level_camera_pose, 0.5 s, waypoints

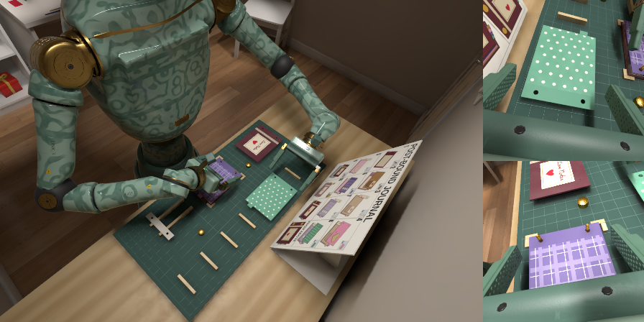R 2 729 502, 57 53 63, 75 -1 -67, 110. L 211 713 474, -55 55 -63, -75 0 66, 110. Base. Camera 780, 7 80 59, 100 -9 0
R501682376557553563575499433110 L553678368445555437425500566110 B500500500

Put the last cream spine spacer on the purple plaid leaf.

R469679339555557561575499434110
